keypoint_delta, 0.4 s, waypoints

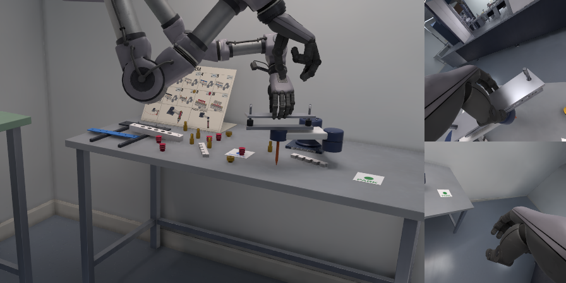R 190 156 1098, 1 100 0, 100 -1 4, 32, tips 15 23 124, 23 71 125, 5 71 125, -11 40 66, -27 37 59. L 227 369 1630, -2 100 0, -13 0 99, 44, tips 15 -18 124, 23 -77 126, 5 -77 125, -13 -77 122, -33 -71 109. Base. Camera 564, 1 28 96, 100 -3 0

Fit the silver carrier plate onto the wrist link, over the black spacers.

R500500500496500500505500500t500499500i500499500m500500500r500501499l500500500 L500513500504500486500499516t502473493i499514497m500509497r500503500l500500500 B500500500
